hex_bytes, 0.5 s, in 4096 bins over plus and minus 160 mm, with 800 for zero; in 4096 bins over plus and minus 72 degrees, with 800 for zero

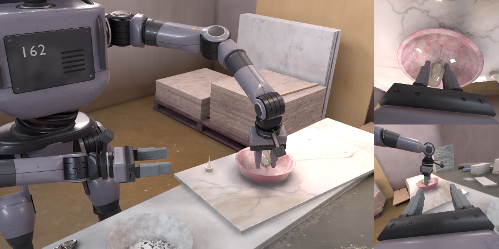R -51 500 864, 98 0 18, 18 -1 -98, 64. L 230 580 999, 9 95 30, -100 8 3, 33. Camera 1404, 1 42 91, 100 -1 0

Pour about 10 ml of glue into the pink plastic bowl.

8008008008008008005067F67FE7F67F98427FDB11
